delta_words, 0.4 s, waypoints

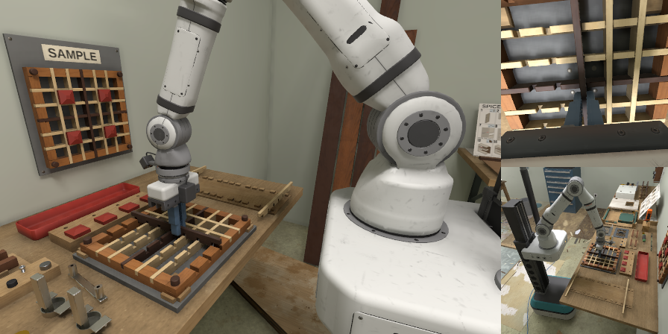R -161 321 524, 1 100 0, 46 0 89, 7. Base. Camera 361, 0 31 95, 100 -1 0

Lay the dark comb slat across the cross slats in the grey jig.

R down 11 close 7 B500500500
